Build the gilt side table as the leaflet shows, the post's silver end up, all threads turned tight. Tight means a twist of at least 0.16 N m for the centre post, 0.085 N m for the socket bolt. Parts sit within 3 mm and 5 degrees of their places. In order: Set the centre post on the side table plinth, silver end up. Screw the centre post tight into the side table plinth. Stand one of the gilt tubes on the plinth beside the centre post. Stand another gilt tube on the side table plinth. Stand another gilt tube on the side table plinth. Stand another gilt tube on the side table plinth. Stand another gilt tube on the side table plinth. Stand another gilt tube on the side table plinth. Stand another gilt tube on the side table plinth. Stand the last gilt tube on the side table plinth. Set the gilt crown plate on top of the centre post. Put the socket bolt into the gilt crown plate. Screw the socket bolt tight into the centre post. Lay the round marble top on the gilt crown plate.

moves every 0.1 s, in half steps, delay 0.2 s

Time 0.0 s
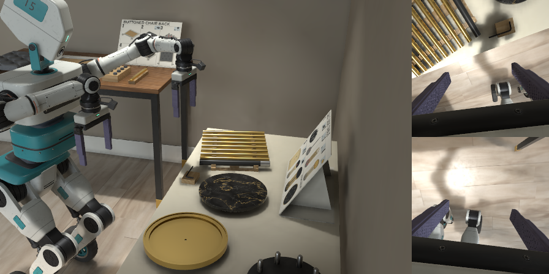C525 R404682605500600500455500411128e346625559 L479670685500600500455500411128e435616745

hold
R500496500 L500496500
R500488500e500488500 L500488500e500488500
R500476500e500476500 L500476500e500476500
R500466500e500466500 L500466500e500466500
R500458500e500460500 L500458500e500460500
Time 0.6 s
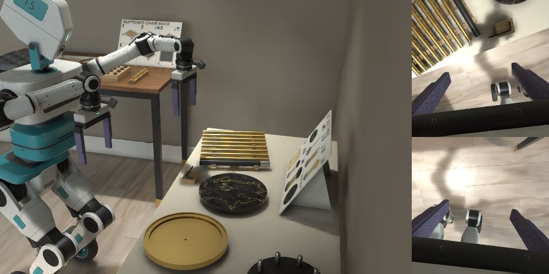C525 R404680605500600500455500411128e345624559 L479668685500600500455500411128e435615745

R500448500e500454500 L500448500e499454497
R500450500e500454500 L500450500e499454497
R500458500e500458500 L500456500e500458500
R500462500e500460500 L500460500e500460500
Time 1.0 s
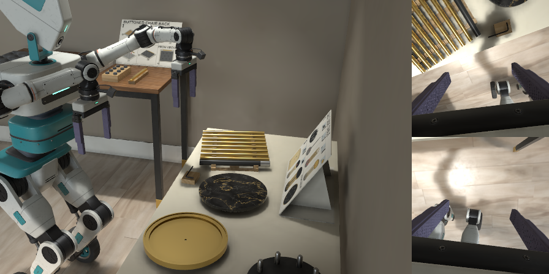C525 R404670605500600500455500411128e345616559 L479658685500600500455500411128e435606745

R500460500e500460500 L500460500e500460500
R500458500e500458500 L500460500e500458500
R500458500e500458500 L500458500e500458500
R500462500e500460500 L500462500e500460500
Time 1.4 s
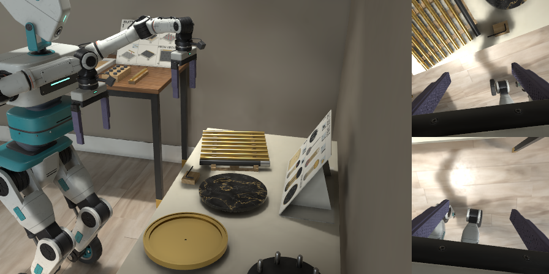C525 R404661605500600500455500411128e345606559 L479649685500600500455500411128e435597744

R500462500e500460500 L500462500e500462500
R500460500e500460500 L500462500e500462500
R500460500e500462500 L500462500e500460500
R500462500e500462500 L500462500e500460500
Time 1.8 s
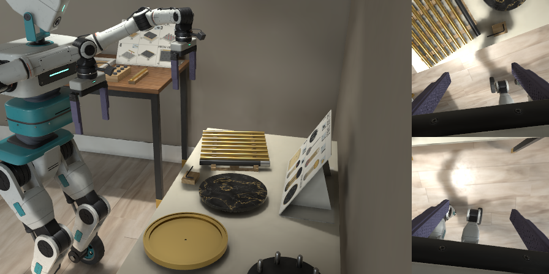C525 R404652605500600500455500411128e345597559 L479640685500600500455500411128e435588744

R500464500e500462500 L500462500e500462500
R500462500e500462500 L500462500e500462500
R500462500e500462500 L500462500e500462500
R500464500e500462500 L500464500e502464501
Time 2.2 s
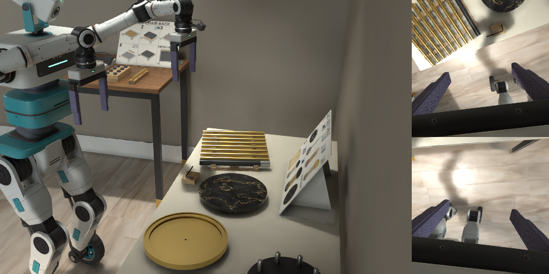C525 R403643605500600500455500411128e345589559 L479632685500600500455500411128e435579744

R500474500e501466498 L500472500e503466504
R500486500e501478498 L500486500e501476503
hold
hold
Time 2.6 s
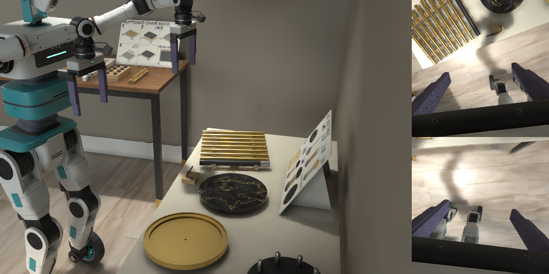C525 R404636605500600500455500411128e345580559 L479625685500600500455500411128e435571745

R500498500
hold
hold
B500500497
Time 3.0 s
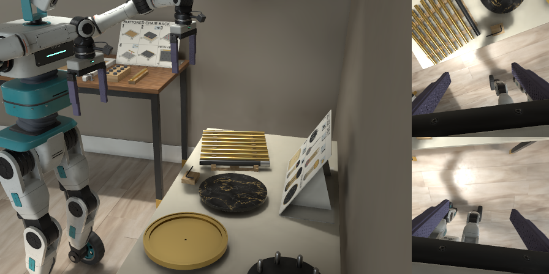C525 R404636605500600500455500411128e345580559 L479625685500600500455500410128e435570745

B500500487
B500500471
L499498497 B500500455
R497500496 L498498495 B500500443
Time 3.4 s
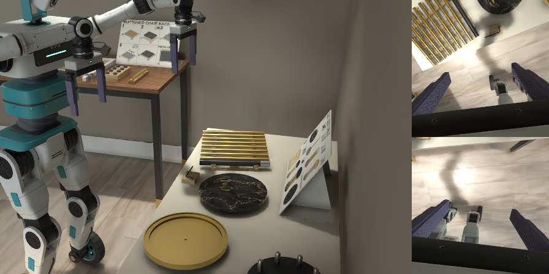C525 R401636604500600500453500412128e343580559 L479625681500600500453500412128e436570743

B500500436
B500500435
L500500500 B500500438
B500500447
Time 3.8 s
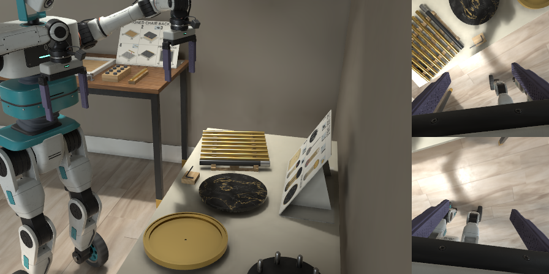C525 R385636591500600500438500422128e322580557 L476624654500600500438500422128e444570724

B500500460
B500500475
L503500504 B501500491
R504498502 L503500504 B506500500
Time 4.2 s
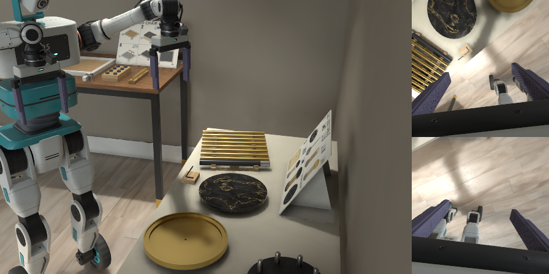C525 R371636583500600500427500432128e302580560 L469625632500600500427500432128e449570704

B515500502
B525500500
B534500500
B542500500
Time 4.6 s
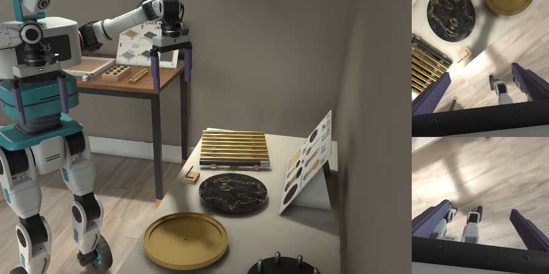C525 R374636581500600500427500432128e302579558 L472624629500600500427500432128e451570701

B549500500
B555500500
R501502498 B560500501
B564500501
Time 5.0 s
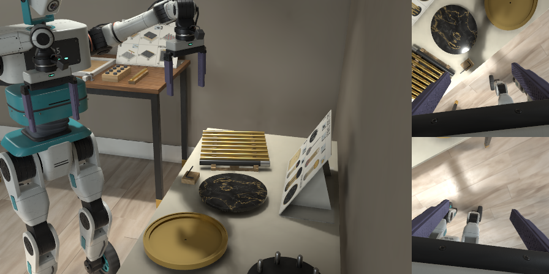C525 R387636566500600500427500432128e314579545 L485624614500600500427500432128e464570688

B567500500
B568500500
L500500500 B567500501
B565500501
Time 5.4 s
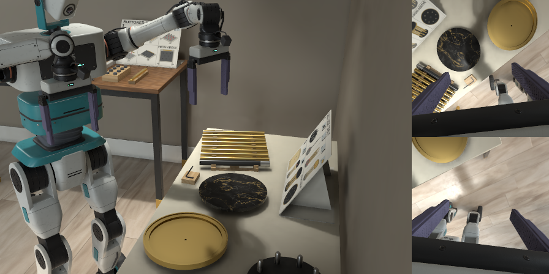C525 R407636545500600500427500432128e333580524 L505624593500600500427500432128e483570667

B562500500
B559500500
B554500501
B547500501
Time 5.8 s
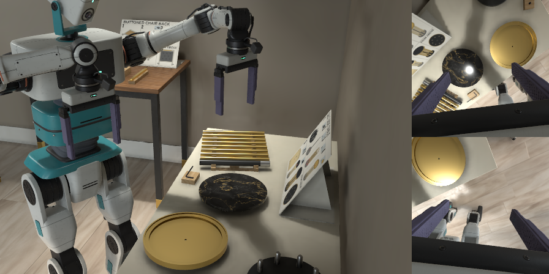C525 R426636524500600500427500432128e353580503 L525625572500600500427500432128e502570646

B539500500
B531500500
B522500500
B513500500
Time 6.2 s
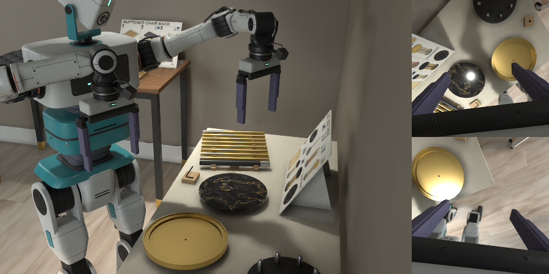C525 R440636509500600500427500432128e368580487 L538625558500600500427500432128e517570631

B504500501
B500500506
B499500515
B500500524
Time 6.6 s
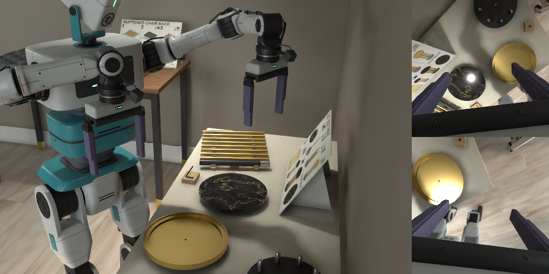C525 R444636506500600500427500432128e373580483 L542625555500600500427500431128e521570626

L504502502 B501500533
R502500501 B501500542
B500500549
B500500556
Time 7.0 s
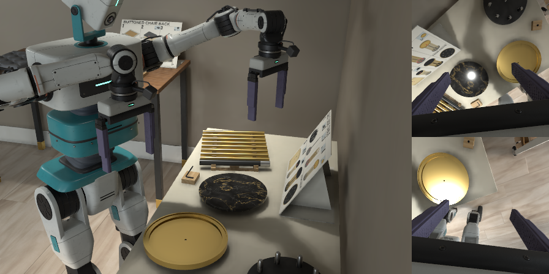C525 R452636510500600500433500426128e381580481 L545625567500600500433500426128e520570635

B500500563
R502500501 L501500503 B500500568
B500500572
B500500576
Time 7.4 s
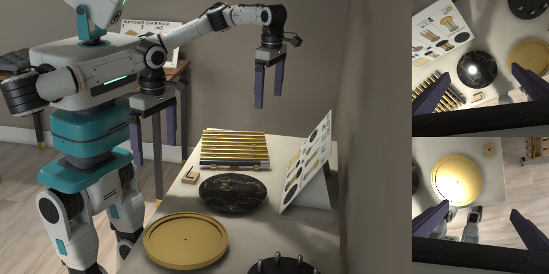C525 R468636521500600500447500415128e403579480 L550625595500600500448500415128e513570655

B500500578
B500500579
B500500579
B500500579
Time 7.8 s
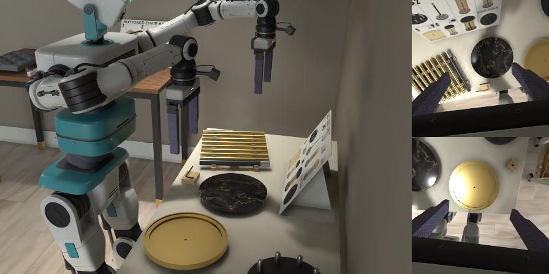C525 R487636540500600500469500405128e432579485 L549625631500600500469500405128e499570680

B500500577
B500500574
B500500569
B500500564
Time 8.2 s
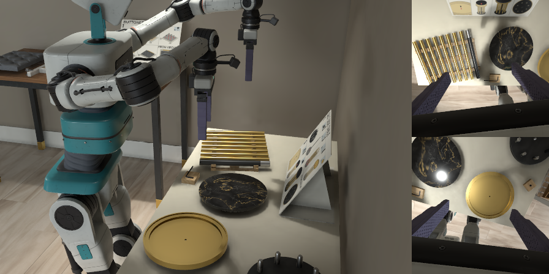C525 R500636563500600500493500400128e461579496 L539625666500600500493500400128e478570702

B500500559
B500500552
L501500498 B500500544
B500500536
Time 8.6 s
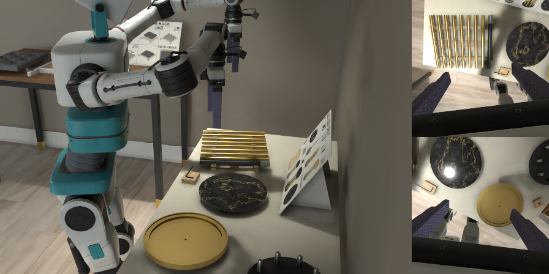C525 R506636584500600500512500401128e482579511 L525625692500600500512500401128e458570716

R499500497 B500500528
L501500498 B500500518
R501500498 B500500509
L502500496
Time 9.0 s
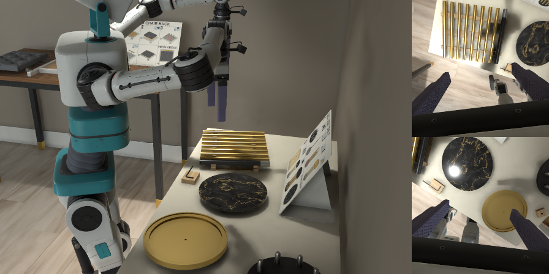C525 R508636595500600500522500402128e492579521 L516625704500600500522500403128e445570722

hold
hold
hold
R509498512502522505460 L514542487498504495460
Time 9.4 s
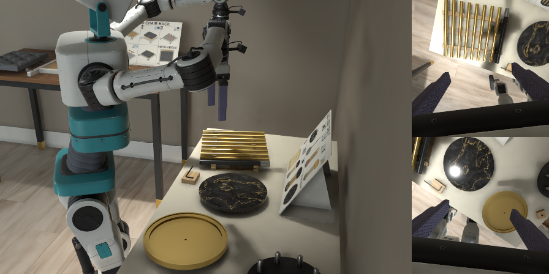C525 R508636595500600500523500403128e494580523 L515625705500600500523500403128e443570723

R521496525504544509460 L526586473498506492460
R526498532502552508460 L531604472498506492460
R527498533501552507500 L531600472499506490500e511532504
R529496534499552502500 L531596469498508487500
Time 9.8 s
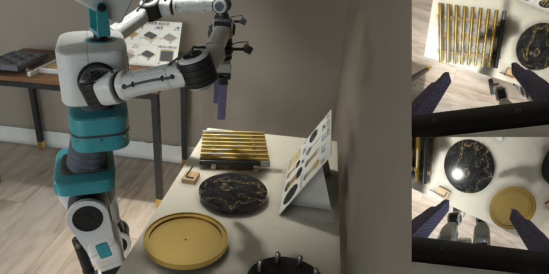C525 R511635599496600502501502400128e495580525 L519637701504600499520498402128e444574724

R535494535496552498460 L532596470498508487460
R541494538495550493462 L532598470500508488460
R541496538494546490500 L533598468500508488463
R525498525498528492500 L532596467500508488500e523540487
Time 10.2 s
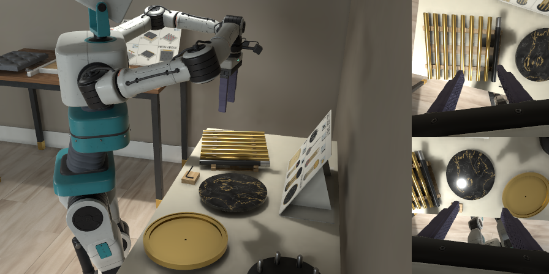C525 R518635607495600502462500408088e497578534 L526658695511599498514496401058e448582724

L530596466500506487500e522536485
L528596465500508487500
L528596465500508487500
L526598469501508485500
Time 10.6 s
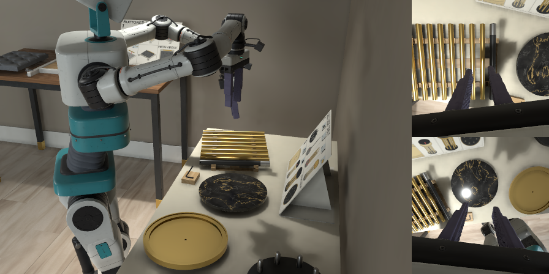C525 R523634611500600500447500416050e498576541 L533680687520598497508495400032e454592721

L523600470502510483500e520550477
L521600475503512481500e518548476
L516594479503512481500
L508558489502508488500
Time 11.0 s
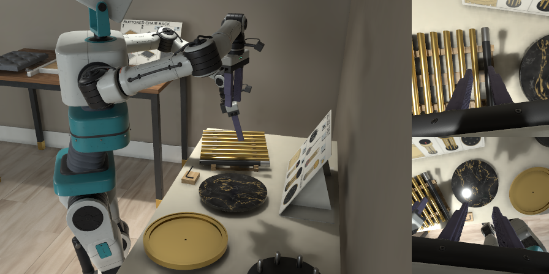C525 R523634611500600500447500415050e497576541 L538702680530595496500496400032e459603716

R500498500
hold
hold
hold
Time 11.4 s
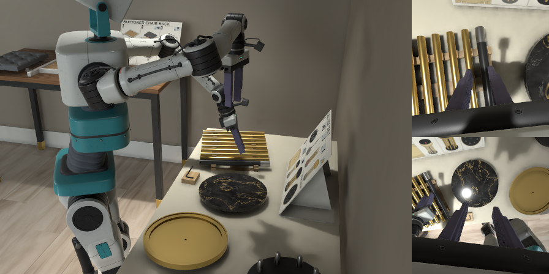C525 R523634611500600500447500415050e497576541 L539712678536593496495498400032e460610713

hold
L494524490501500498500
L488548480
L489556483
L498550495
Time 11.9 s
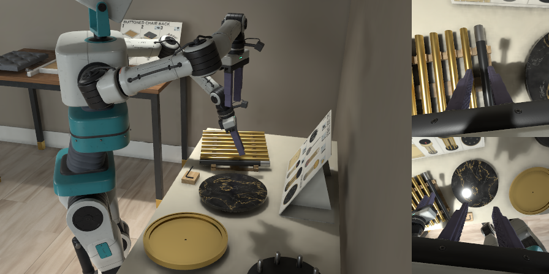C525 R523634611500600500447500415050e497576541 L538716676536593496495498400032e460611713

L499544497
L500536500
L500520500e507508488
Le506498494
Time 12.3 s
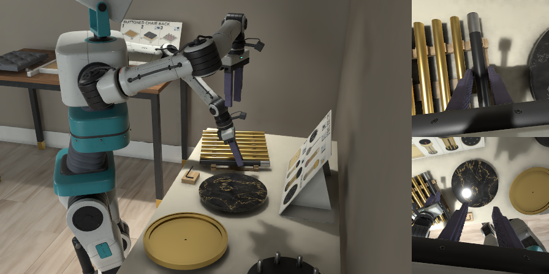C525 R523634611500600500447500415050e497576541 L538727675537593497495498400032e461619709

hold
hold
L500500500502500501468
hold
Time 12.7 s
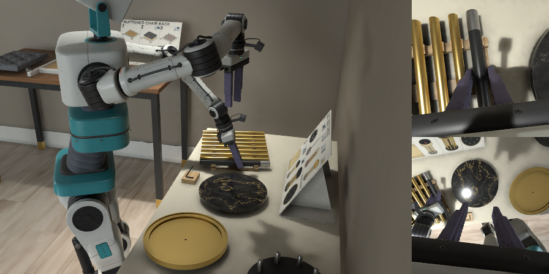C525 R523634611500600500447500415050e497576541 L538728675537593497495498400032e462620708

L500500500
hold
hold
hold
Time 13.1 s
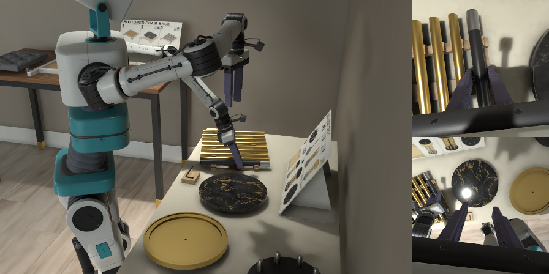C525 R523634611500600500447500415050e497576541 L538728675536593497495499400025e462620707

L500494500
R500504500 L500464500
R500506500 L503430499497500496500
L504416493491508488500
L503420481484518480500
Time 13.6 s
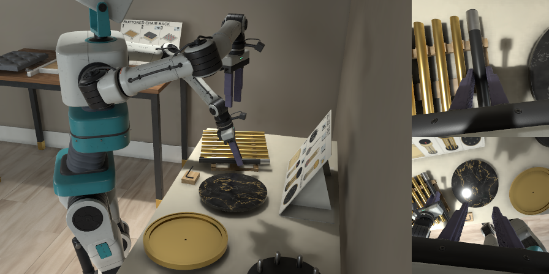C525 R523635611500600500447500415050e497576541 L538723675537593497495499400024e462618709

L504424468477522471500e457472558
Re497492501 L502422451473524467500
L496420436473524467500
L493422425473522465500
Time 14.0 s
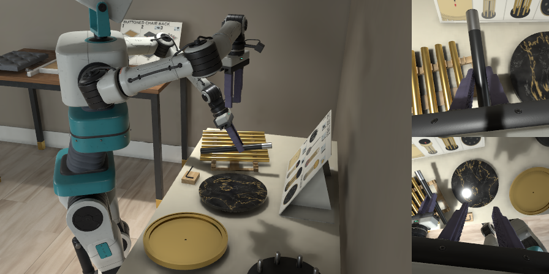C525 R523635611500600500447500415050e498576540 L539706670551583479481487403024e455610720

L490428415472520464500
L486434408472520464500
L483440406473520462500
L481446405474518461500
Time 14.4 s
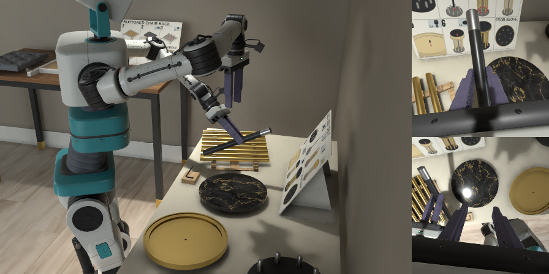C525 R523635611500600500447500415050e497575540 L537690652565560454460476412024e444616729

L480454407474516461500
L478462411475516459500
L477470417476514457500
L479476422476512457500
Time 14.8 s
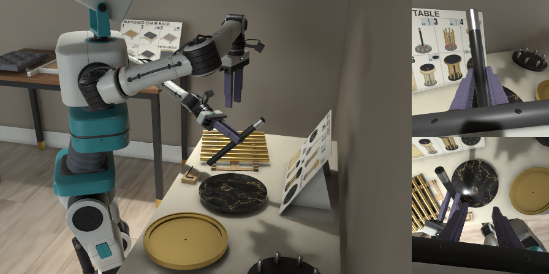C525 R523635611500600500447500415050e497575540 L533679631571529435441475424024e433639726

L478478431476512457500
L479478443477512458500
L481474455480510457500
L482466465482510458500
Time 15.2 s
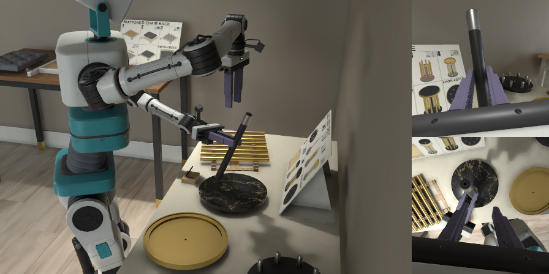C525 R523635611500600500447500415050e497575540 L528674615567492426426484435024e424662710

L486454479485508469500
L493440492491506479500
L496430498
R499500502498500499460 L497432501497502496500
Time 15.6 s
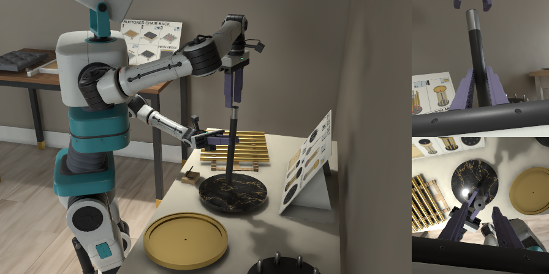C525 R523635611500600500447500415050e497575540 L525666609556467424419498441024e424669697

R497500501498500499460 L500456500
R500500500500500500460 L500484500
R501500498
R500500500500500500460
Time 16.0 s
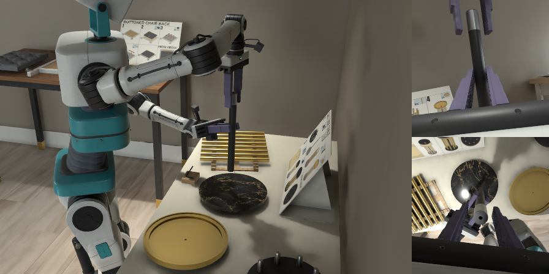C525 R523635611500600500447500415050e497575541 L524655609554464424419500442024e425667700

R498500499500500500473
hold
R500500500
hold
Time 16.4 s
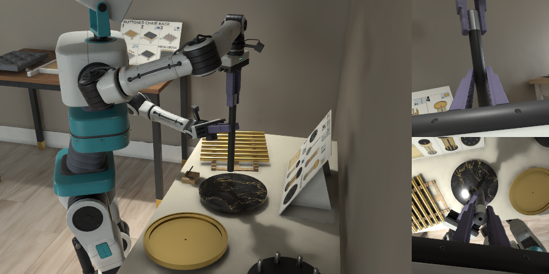C525 R523635611500600500447500415024e497575541 L524655609554464424419500442024e425667700

hold
hold
hold
L500500500500500500510
L500500500500500500508
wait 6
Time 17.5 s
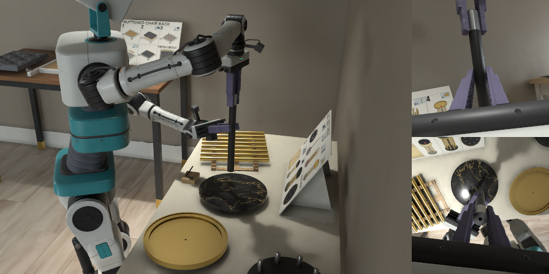C525 R523635611500600500447500415024e497575541 L524655609554464424419500442024e425667700

L488510518
L465526552502498501500
R506500476 L460536565509496512500
R519508431500496500500 L473534554520492527497
